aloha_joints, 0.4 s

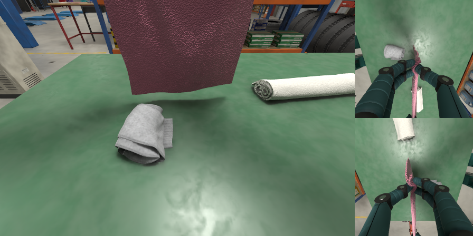R joints 131 51 -109 91 -55 73 53, 482 -100 1087, 3 3 -100, -100 -1 -3, 0, tips 0 -10 146, 12 5 147, -12 6 147. L joints 119 53 -92 91 -65 83 59, 482 104 1087, 3 -3 -100, 100 -1 3, 0, tips 0 11 146, 12 -5 147, -12 -5 146. Torso joints 479. Base. Head 0 43. Camera 191 0 1038, 73 0 -68, 0 -100 0
[2.072, 0.930, -1.601, 1.593, -1.141, 1.446, 1.028, 0.00, 0.000, 0.011, 0.146, 0.012, -0.005, 0.147, -0.012, -0.005, 0.146, 2.278, 0.885, -1.910, 1.587, -0.956, 1.272, 0.931, 0.00, 0.000, -0.010, 0.146, 0.012, 0.005, 0.147, -0.012, 0.006, 0.147, 0.479, 0.000, 0.000, 0.000, 0.000, 0.749]

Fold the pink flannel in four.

[2.065, 0.954, -1.604, 1.670, -1.154, 1.419, 1.076, 0.00, 0.000, -0.014, 0.132, 0.012, 0.013, 0.137, -0.012, 0.014, 0.137, 2.283, 0.899, -1.945, 1.675, -0.973, 1.205, 0.976, 0.00, 0.000, 0.015, 0.132, 0.012, -0.013, 0.137, -0.012, -0.013, 0.136, 0.479, 0.000, 0.000, 0.000, 0.000, 0.749]
